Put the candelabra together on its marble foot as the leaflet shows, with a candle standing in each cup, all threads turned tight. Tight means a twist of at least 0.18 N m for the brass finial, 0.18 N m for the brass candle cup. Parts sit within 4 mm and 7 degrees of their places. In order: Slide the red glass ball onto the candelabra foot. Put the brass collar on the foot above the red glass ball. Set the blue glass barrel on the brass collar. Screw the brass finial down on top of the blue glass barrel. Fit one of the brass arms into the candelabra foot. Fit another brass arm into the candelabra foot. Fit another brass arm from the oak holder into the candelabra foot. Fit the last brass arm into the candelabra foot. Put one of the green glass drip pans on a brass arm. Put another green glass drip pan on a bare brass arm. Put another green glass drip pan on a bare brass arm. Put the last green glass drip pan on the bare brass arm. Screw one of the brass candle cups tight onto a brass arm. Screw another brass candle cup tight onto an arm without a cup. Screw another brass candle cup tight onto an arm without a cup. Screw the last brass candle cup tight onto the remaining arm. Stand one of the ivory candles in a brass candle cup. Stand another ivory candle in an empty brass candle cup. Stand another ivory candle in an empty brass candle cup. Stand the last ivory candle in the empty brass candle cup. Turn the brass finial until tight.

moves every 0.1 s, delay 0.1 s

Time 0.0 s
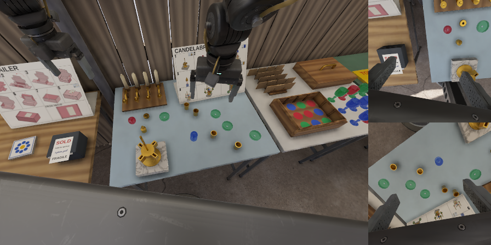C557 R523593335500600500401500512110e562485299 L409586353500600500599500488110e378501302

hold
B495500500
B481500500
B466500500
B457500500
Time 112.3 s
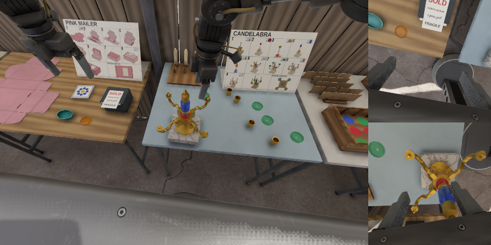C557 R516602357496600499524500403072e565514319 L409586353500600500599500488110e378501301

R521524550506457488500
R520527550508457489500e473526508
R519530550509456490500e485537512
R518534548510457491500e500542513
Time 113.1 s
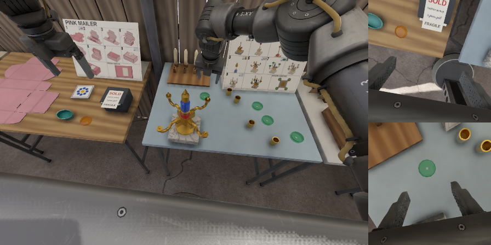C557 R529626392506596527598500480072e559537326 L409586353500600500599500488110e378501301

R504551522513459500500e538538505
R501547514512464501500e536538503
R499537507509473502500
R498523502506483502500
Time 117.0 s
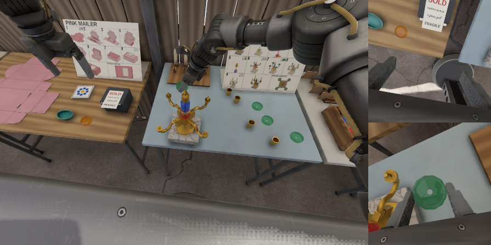C557 R496620377458590509520499598055e567532325 L409586353500600500599500488110e378501302

R495480476499484500500
R498490487499491500500
hold
hold
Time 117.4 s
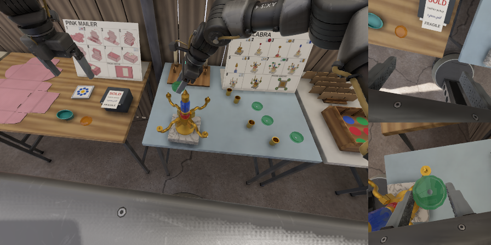C557 R494613368457590500500500600055e567527324 L409586353500600500599500488110e378501302

hold
R490503500
R479505500
R472509500
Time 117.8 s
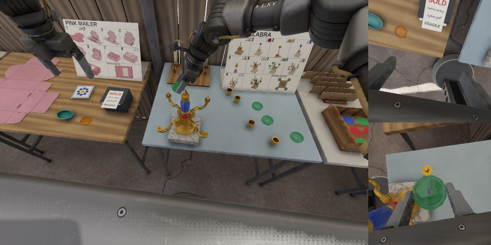C557 R492613368457590500500500600055e563528324 L409586353500600500599500488110e377501302

R473512500
R481514500
R490513500
R497511500
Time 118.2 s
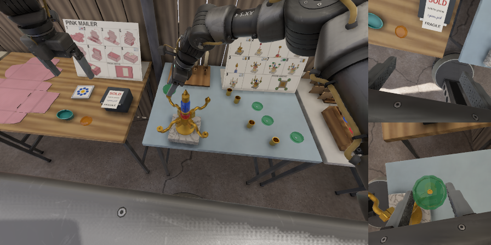C557 R484618368457590500500500600055e557532325 L409586353500600500599500488110e378501301

R500511499
R500512499
R500512499500500501500
R500507500
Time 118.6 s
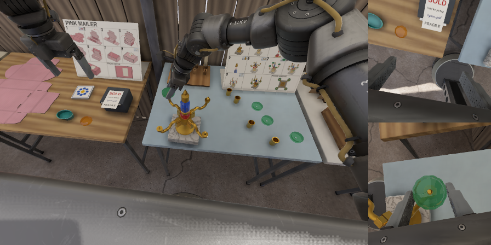C557 R483623368457590500500500600055e556536325 L409586353500600500599500488110e378501302

R501503500
hold
hold
hold
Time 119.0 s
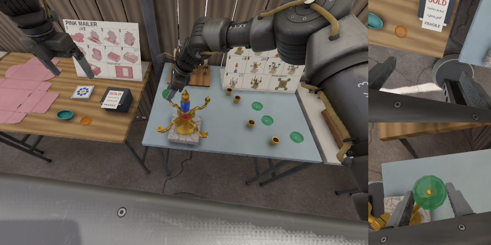C557 R483624368456590500500500600055e556536325 L409586353500600500599500488110e378501302

R500502500500500499513
hold
hold
R500500500
R500495500
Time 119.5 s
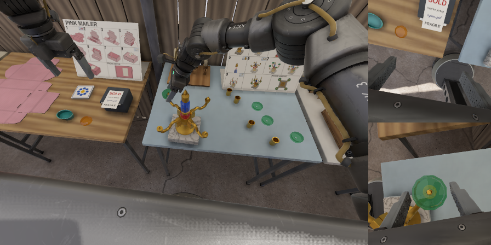C557 R483624368457590500500500600068e556536325 L409586353500600500599500488110e378501301

R500487500
R509482503500501500500
R525480510500503500500
R543487518500505500503
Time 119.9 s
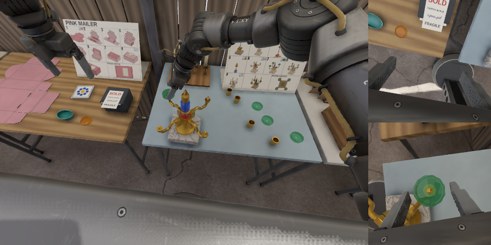C557 R487619370457590501502499600068e559532325 L409586353500600500599500488110e378501302

R557499524500507501500
R564510526500507500500
R567516527500507500500
R565518525500507500500
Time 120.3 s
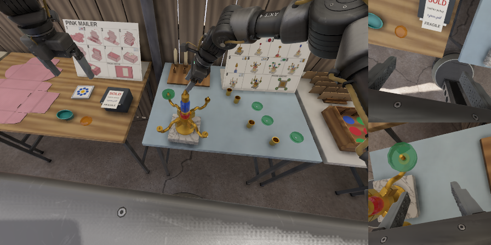C557 R509620379457590505511499599071e573533325 L409586353500600500599500488110e377501301

R566519523500507500500
R567520518500507500500
R570520514500507500500e538520495
R569520509500508500500e542521492
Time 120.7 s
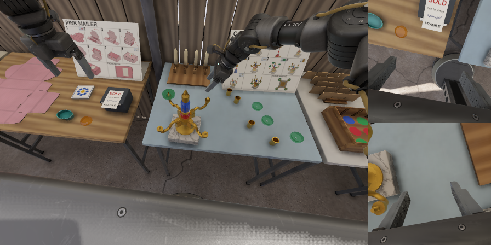C557 R534628387457590509520500598071e587539324 L409586353500600500599500488110e378501302

R570520505500508500500
R570520501500507500500
R568519496500507500500e539517485
R568519492500507499500
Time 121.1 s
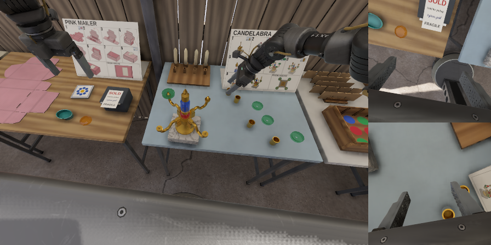C557 R561635388458590513529500596071e603546319 L409586353500600500599500488110e378501301

R568520489500507500500
R569519488500507500500
R567519487500507500500
R558515489500506499500e526516482
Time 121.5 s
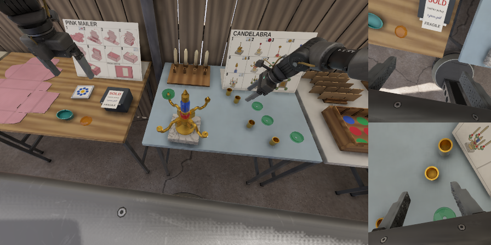C557 R587642383460590517538500592071e617551312 L409586353500600500599500488110e377501301

R545513491500505500500e519514487
R527508495500503500500
R513504498
hold
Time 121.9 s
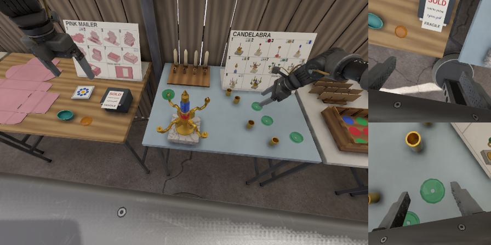C557 R599647381460590519542500591071e622556309 L409587353500600500599500488110e377501302

hold
hold
hold
hold
R499511500
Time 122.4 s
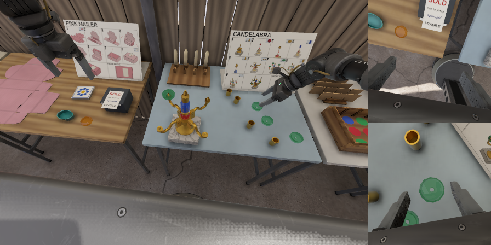C557 R600647381461590519542500591071e622556309 L409587353500600500599500488110e377501302

R499522500
R499531500
R500530501
R500524500
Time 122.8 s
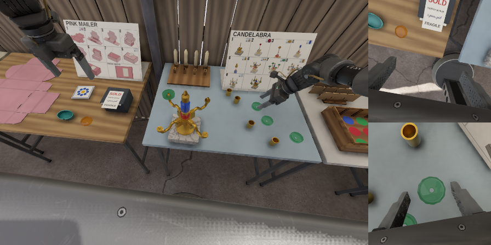C557 R599655381461590518542500591071e619563310 L409587353500600500599500488110e377501302

R500516499500500500460
R500507500500500500460
R500503499500500500460
R500500500500500500460
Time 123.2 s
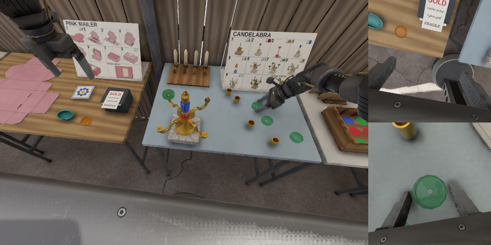C557 R599661381461590518542500591056e618566311 L409587353500600500599500488110e377501302

R500500500500500500490
R500500500500500500490
R500500500500500500490
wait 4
R494488494
R487475487
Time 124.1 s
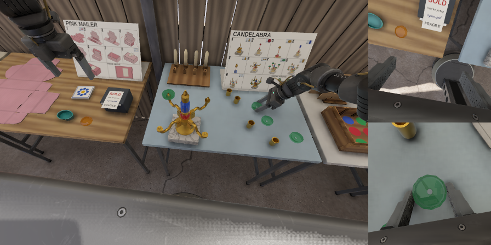C557 R599661381461590518542500591055e619565310 L409587353500600500599500488110e377501302

R474464476
R464463465
R456465458
R453467455
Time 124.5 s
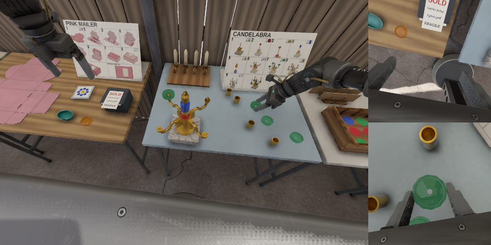C557 R589648371461590519542499591055e630553303 L409587353500600500599500488110e377501302

R452470454
R451471454
R449472455e502482496
R447472458
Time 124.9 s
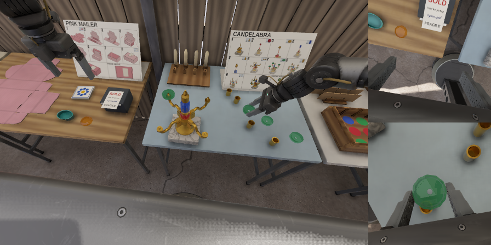C557 R571637354461590519542499591055e634546298 L409587353500600500599500488110e377501302

R446473461
R443472464
R442472468
R441472471e463476526
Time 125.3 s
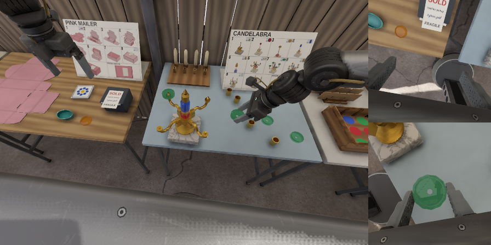C557 R550625339461590519542500591055e628539303 L409586353500600500599500488110e377501302

R439472475500500500500e453472529
R437472478e446470529
R436473481e440471527
R435473483e436472523
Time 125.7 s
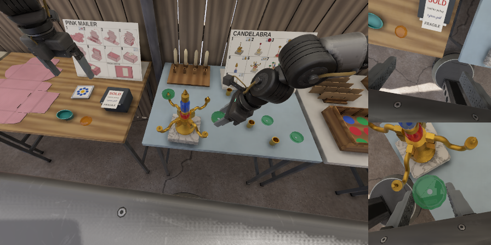C557 R527615330461590519543499591055e608528314 L409586353500600500599500488110e378501302

R435475485e433473518
R435479485e431476513
R435490485e429485511
R439503485
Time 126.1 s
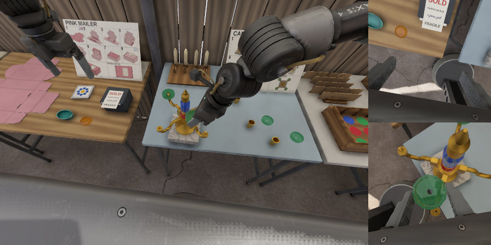C557 R502606324461590519542500591055e582518320 L409586353500600500599500488110e378501302

R457516489
R478522495
R494518499
hold
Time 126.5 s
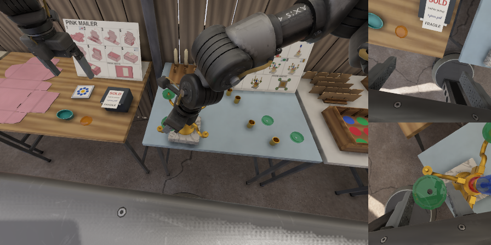C557 R487612320461590519542500591055e568524323 L409586353500600500599500488110e378501302

R501501500
hold
hold
hold
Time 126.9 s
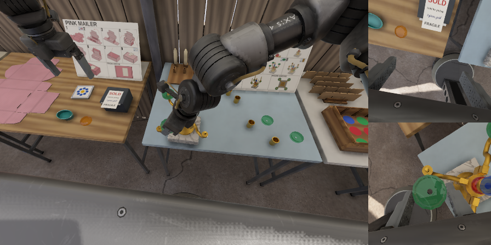C557 R487613320461590519542500591055e568524323 L409586353500600500599500488110e378501302

R492502505
R482505509
R475509511
R476512510
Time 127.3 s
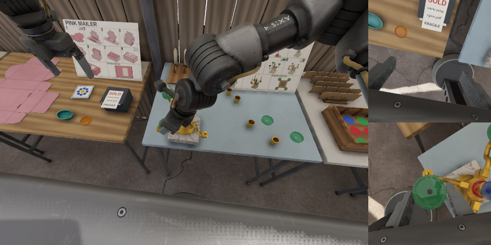C557 R483614322461590519542500591055e563526324 L409586353500600500599500488110e377501302

R483513507
R491513504
R497512501
R500510501
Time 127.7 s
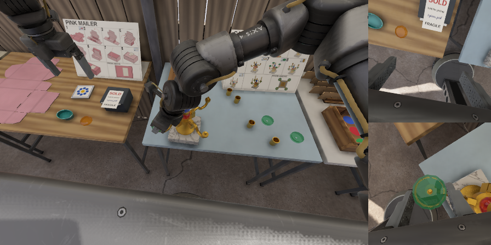C557 R477619325461590519542500591055e559531324 L409586353500600500599500488110e378501301

R501511500
R500512500
R500509500
hold
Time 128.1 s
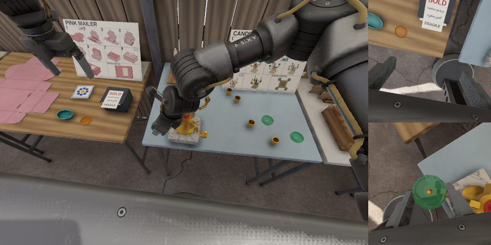C557 R477624325461590519542500591055e558534325 L409586353500600500599500488110e378501301

hold
hold
R501501500
R501501500500500500512
hold
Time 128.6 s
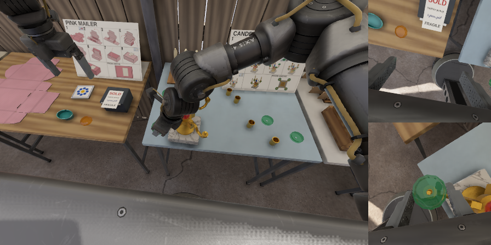C557 R477624325461590519542500591057e558534325 L409586353500600500599500488110e378501302

hold
hold
R500495500
R500488500e499486497
